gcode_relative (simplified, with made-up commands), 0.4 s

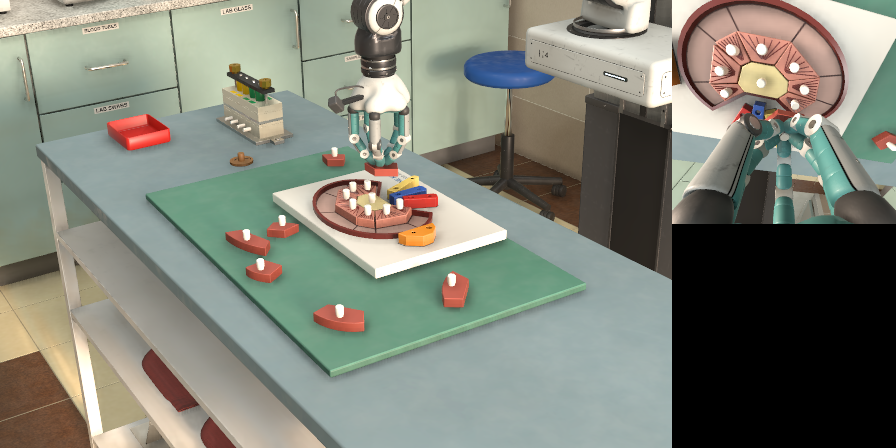R 535 -45 948, 0 1 -100, -70 -72 -1, 8, tips 0 -12 145, 12 -4 145, 7 10 146, -7 10 145, -11 -4 145. Base. Camera 1436 1347 1586, -45 -79 -42, -86 52 -4

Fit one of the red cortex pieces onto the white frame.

G91 G1 X4.9 Y-51.0 Z-9.3 A-0.1 B-0.1 C-5.0 S0.0
